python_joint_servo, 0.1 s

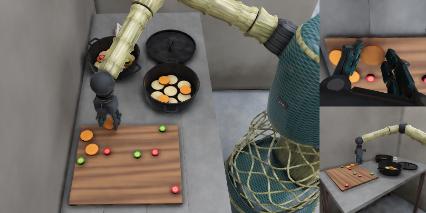R joints 117 38 51 89 -67 -71 -10, 835 -261 883, 0 -1 -100, -75 66 0, 51. Torso joints 538. Base. Camera 993 575 1993, -26 -57 -78, -91 42 0
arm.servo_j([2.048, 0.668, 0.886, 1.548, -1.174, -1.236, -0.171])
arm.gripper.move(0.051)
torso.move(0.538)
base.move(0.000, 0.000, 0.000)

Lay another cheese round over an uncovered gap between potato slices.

arm.servo_j([2.082, 0.727, 0.889, 1.629, -1.200, -1.252, -0.165])
arm.gripper.move(0.050)
